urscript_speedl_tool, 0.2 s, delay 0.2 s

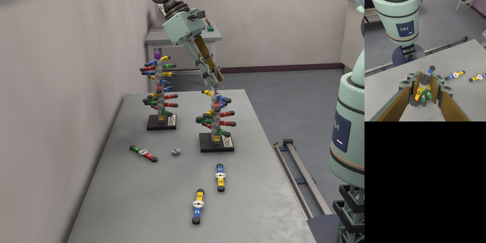R 94 384 1207, 47 83 -28, -52 0 -86, 29. Camera 645, -2 41 91, 100 4 0

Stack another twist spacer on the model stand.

speedl(in_tool([-0.020, 0.000, 0.031, 0.00, 0.00, 0.00]), a=5)
rq_move(226)
